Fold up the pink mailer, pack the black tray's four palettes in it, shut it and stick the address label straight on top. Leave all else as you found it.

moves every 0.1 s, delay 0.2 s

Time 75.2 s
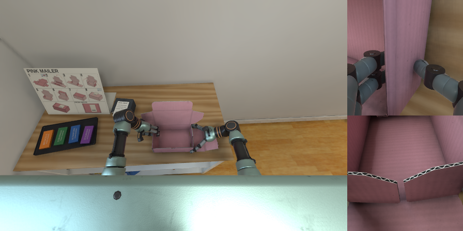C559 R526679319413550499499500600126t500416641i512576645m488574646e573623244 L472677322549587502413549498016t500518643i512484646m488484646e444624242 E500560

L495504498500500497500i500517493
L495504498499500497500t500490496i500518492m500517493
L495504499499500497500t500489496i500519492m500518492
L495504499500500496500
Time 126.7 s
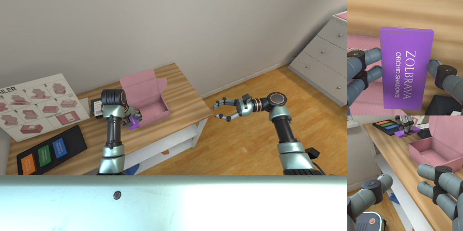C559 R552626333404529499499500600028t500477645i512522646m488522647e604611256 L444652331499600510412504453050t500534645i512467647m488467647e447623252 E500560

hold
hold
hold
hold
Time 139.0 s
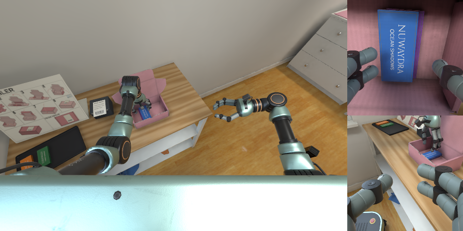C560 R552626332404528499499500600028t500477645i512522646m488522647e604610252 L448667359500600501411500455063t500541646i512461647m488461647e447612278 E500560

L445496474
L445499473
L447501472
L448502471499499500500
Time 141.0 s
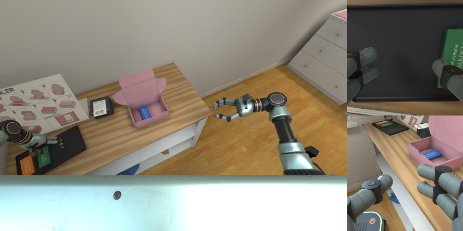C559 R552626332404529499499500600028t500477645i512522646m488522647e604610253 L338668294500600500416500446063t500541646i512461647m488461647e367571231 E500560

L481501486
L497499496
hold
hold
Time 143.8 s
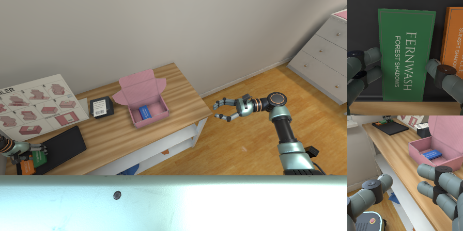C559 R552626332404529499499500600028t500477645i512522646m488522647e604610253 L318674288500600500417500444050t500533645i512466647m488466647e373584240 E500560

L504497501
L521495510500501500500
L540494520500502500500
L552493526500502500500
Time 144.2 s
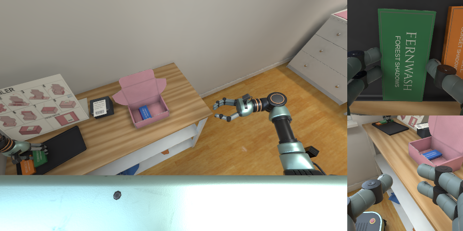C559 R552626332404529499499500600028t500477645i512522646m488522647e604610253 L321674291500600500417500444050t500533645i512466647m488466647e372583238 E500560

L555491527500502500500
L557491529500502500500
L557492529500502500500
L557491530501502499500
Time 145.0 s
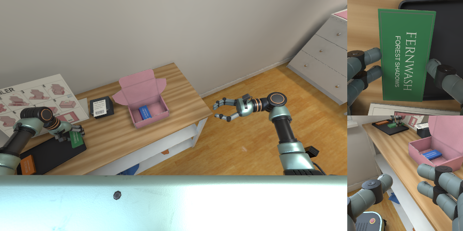C559 R552626332404529499499500600028t500477645i512522646m488522647e604610253 L368668317500600500413499450050t500533645i512466647m488466647e381596239 E500560

L555492529500502500500
L555492528500502500500
L555492528500502500500
L556492529500502499500
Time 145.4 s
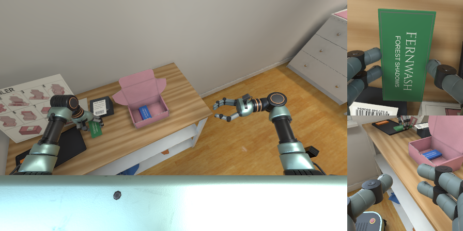C559 R552626332404529499499500600028t500477645i512522646m488522647e604610253 L389665328499600500412499453050t500533645i512466647m488466647e393607247 E500560

L555493528500502500500
L555495527500502500500
L557496527
L557498526
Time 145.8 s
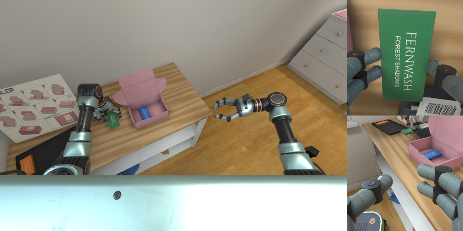C559 R552626332404529499499500600028t500477645i512522646m488522647e604610253 L414662341499600500411499455050t500533645i512466647m488466647e415615261 E500560

L558499526501500500500
L553506524
L546514521
L533523515
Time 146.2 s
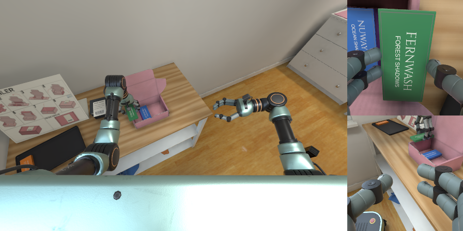C559 R552626332404529499499500600028t500477645i512522646m488522647e604610252 L438662354499600500410499456050t500533645i512466647m488466647e438615273 E500560

L522530509
L509529504
L502522501t500492499i500507499m500507499
L499513499t500496500i500503500m500503500
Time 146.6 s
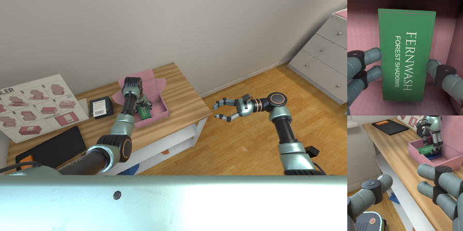C560 R552626331404528499499500600028t500477645i512522646m488522647e604610252 L452675360499600500410499456050t500533645i512466647m488466647e449610281 E500560

L499504498t500501500i500499500m500499500
Lt500502500i500498500m500498500
Lt500503500i500497500m500497500
Lt500504500i500496500m500496500
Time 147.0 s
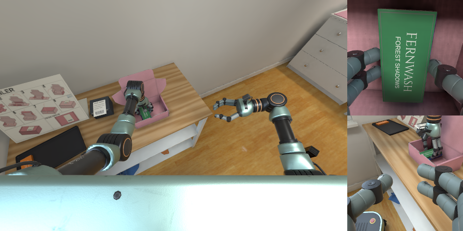C559 R552626332404528499499500600028t500477645i512522646m488522647e604610253 L452678361499600500410500456053t500535646i512465647m488465647e449610281 E500560

Lt500505500i500495500m500495500
Li500497500m500497500
Li500499500
hold
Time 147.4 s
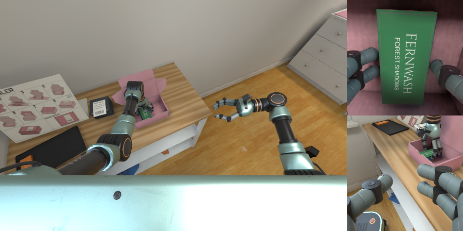C560 R552626332404528499499500600028t500477645i512522646m488522647e604610252 L452678360499600500410500456062t500539646i512460647m488461647e449610281 E500560

hold
L497487498
L494471497
L485466492
L473468486
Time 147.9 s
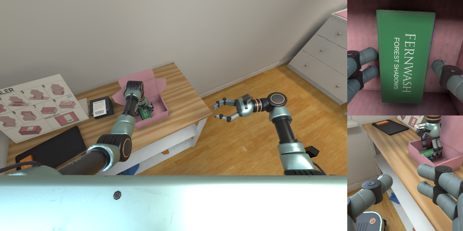C560 R552626331404528499499500600028t500477645i512522646m488522647e604610252 L451675360499600500410500456063t500540646i512460647m488461647e448611280 E500560

L460477480
L450488476
L444496474
L444498473
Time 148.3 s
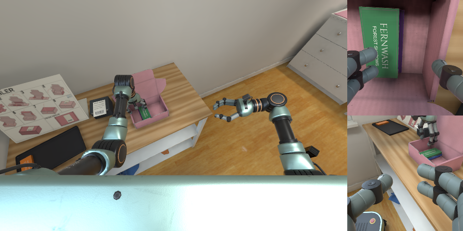C559 R552626332404528499499500600028t500477645i512522646m488522647e604610252 L438663353499600501410500456063t500540646i512460647m488460647e437615273 E500560

L445499473
L445500473
L445500472
L446500472
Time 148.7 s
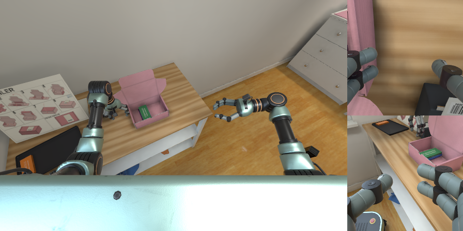C559 R552626332404528499499500600028t500477645i512522646m488522647e604610253 L417663343500600500410500456063t500540646i512460647m488460647e421616264 E500560

L444500471
L445501471
L446501472
L445500472
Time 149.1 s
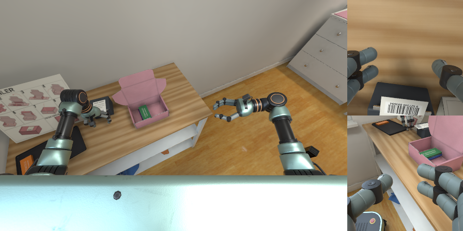C559 R552626332404529499499500600028t500477645i512522646m488522647e604610253 L390663329500600500410500456063t500540646i512460647m488460647e393606248 E500560

L446500472
L446500471
L445500471
L445500471
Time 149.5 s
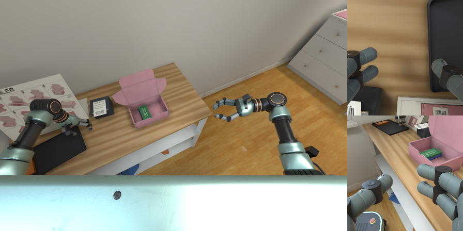C559 R552626332404529499499500600028t500477645i512522646m488522647e604610253 L369664319500600500410500456063t500540646i512460647m488460647e380595240 E500560

L447500472
L447500472
L463500480
L484499490
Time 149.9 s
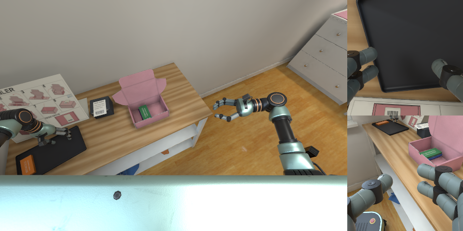C559 R552626332404529499499500600028t500477645i512522646m488522647e604610253 L343664305500600500410500456063t500540646i512460647m488460647e369578234 E500560

hold
hold
hold
L501499499
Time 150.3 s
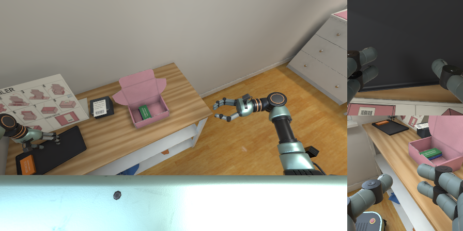C559 R552626332404529499499500600028t500477645i512522646m488522647e604610253 L335664301500600500410500456063t500540646i512460647m488460647e369576234 E500560

B502504507
B507512523
B512521541
B515527552
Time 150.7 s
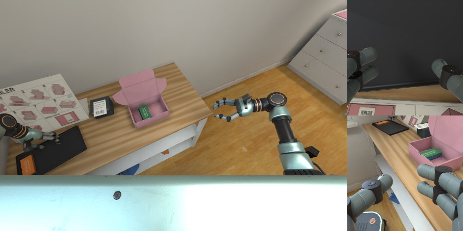C559 R552626332404528499499500600028t500477645i512522646m488522647e604610253 L335664301499600500410500456063t500540646i512460647m488460647e368576235 E500560

B516530555
B514526547
B510518533
B504507515
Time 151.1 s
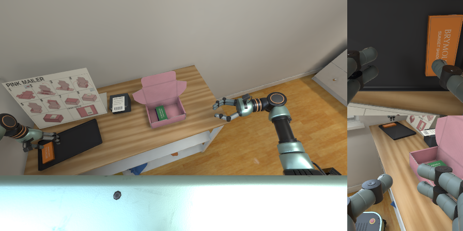C560 R552626332404529499499500600028t500477645i512522646m488522647e603610255 L336665301500600500410500456063t500540646i512460647m488460647e368576232 E500560

hold
hold
hold
hold
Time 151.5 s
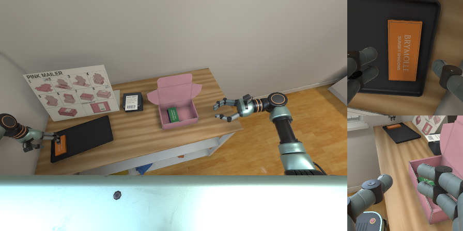C560 R553626331404529499499500600028t500477645i512522646m488522647e606610252 L337665301500600500410500456063t500540646i512460647m488460647e370576234 E500560

hold
hold
hold
hold
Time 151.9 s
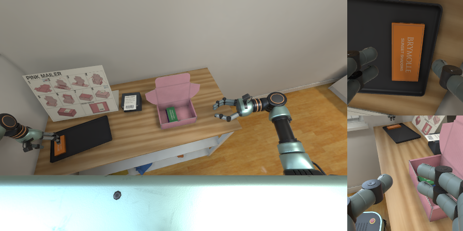C559 R552626332404529499499500600028t500477645i512522646m488522647e605610253 L336665301500600500410500456063t500540646i512460647m488460647e369577234 E500560

hold
L498514504
L495531509
L497535510
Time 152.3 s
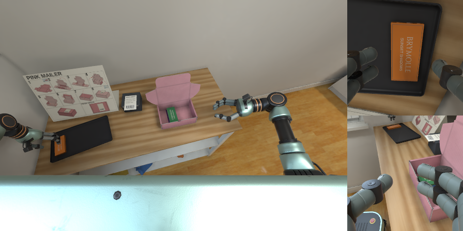C559 R552626332404529499499500600028t500477645i512522646m488522647e604610253 L335664301499600500410500456063t500540646i512460647m488460647e369576234 E500560

L498529507
L500522503
L501516500t500496500i500504500m500504500
L500509499t500495500i500505500m500505500
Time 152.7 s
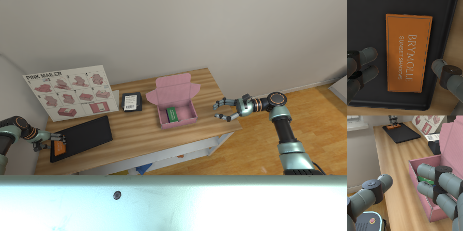C560 R552626332404529499499500600028t500477645i512522646m488522647e604610253 L334679304500600500410500456063t500540646i512460647m488460647e379592245 E500560

L500502499t500495500i500505500m500505500
L500501499t500495500i500505500m500505500
Lt500495500i500505500m500505500
Lt500494500i500505500m500505500
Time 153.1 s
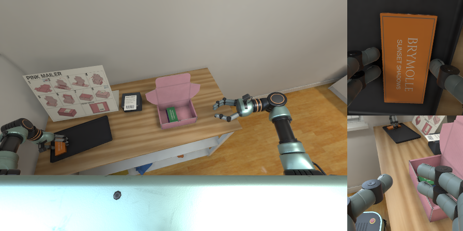C559 R552626332404529499499500600028t500477645i512522646m488522647e604610253 L334683305500600500410500456055t500536646i512464647m488464647e380593248 E500560

L500499499t500498499i500501500m500501500
L500491499t500495498i500503499m500503499
L503481500t500491498i500506499m500506499
L511472502t500490498i500507499m500507499
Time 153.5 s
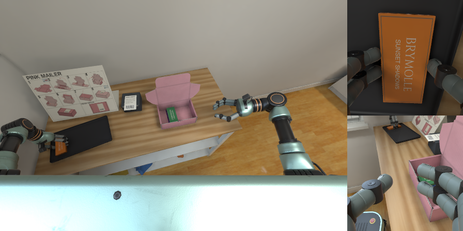C559 R552626332404529499499500600028t500477645i512522646m488522647e604610253 L334682305500600500410500456052t500534646i512465647m488466647e380593248 E500560

L521468504500501500500i500507499m500507499
L533467507500502500500i500508499m500508499
L543467509500502499500
L548473510500503499500
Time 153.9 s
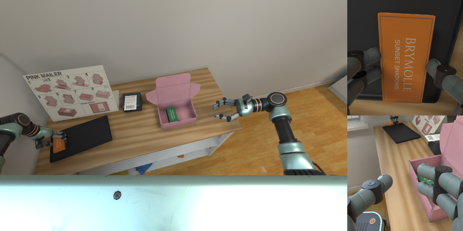C559 R552626332404529499499500600028t500477645i512522646m488522647e604610253 L340671307499600500410499457050t500533645i512466646m488466647e376588240 E500560

L551479512500503499500
L554486513500503499500
L557492514500503499500
L556497513500503500500
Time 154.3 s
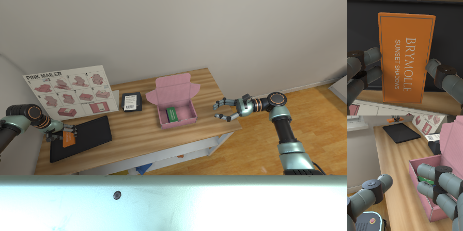C559 R552626332404529499499500600028t500477645i512522646m488522647e604610253 L364660313500600500408500461050t500533645i512466646m488466647e373585236 E500560

L556498514500503500500
L556498514500503500500
L557499514500503499500
L557499514500503499500
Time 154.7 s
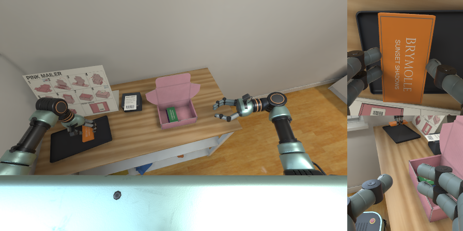C559 R552626332404529499499500600028t500477645i512522646m488522647e604610253 L389659320499600500406499465050t500533645i512466646m488466647e387602240 E500560

L557499513500503500500
L558499514500503500500
L558499514500503500500
L558499514500503500500
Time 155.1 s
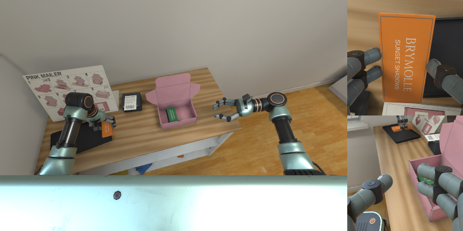C559 R552626332404529499499500600028t500477645i512522646m488522647e604610253 L410659326500600500405500469050t500533645i512466646m488466647e404614246 E500560

L557500513500503500500
L556500513500503500500
L552499512500503500500
L532499507
